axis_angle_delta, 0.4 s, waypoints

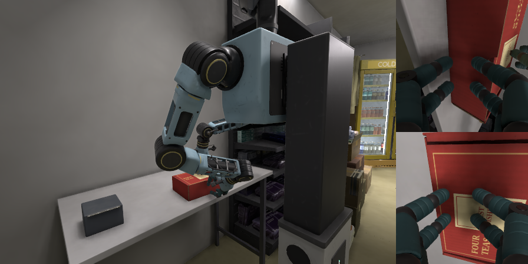R 454 -20 93, 26 -1 -97, -97 3 -26, 26, tips 18 -23 131, 19 20 130, -19 19 130, -19 -23 131. L 324 -6 43, 82 -3 -57, 57 -1 82, 21, tips 18 19 131, 19 -19 131, -19 -19 131, -19 18 131. Base. Camera -292 536 398, 80 -59 -11, -60 -80 -3

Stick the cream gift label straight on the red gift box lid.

right position: -5.0 0.2 -0.1; rotation: -0.50 0.87 -0.03 0.3; gripper: 3.3; thumb: 0.0 0.0 0.0; index: 0.0 0.6 0.1; middle: 0.0 0.8 0.2; ring: 0.0 0.0 0.0
left position: 0.1 0.0 0.0; rotation: 0.09 0.34 0.94 0.1; gripper: 2.1; thumb: 0.0 0.0 -0.1; index: 0.0 0.0 0.0; middle: 0.0 0.0 0.0; ring: 0.0 0.1 0.0
base: 0.0 0.0 0.0
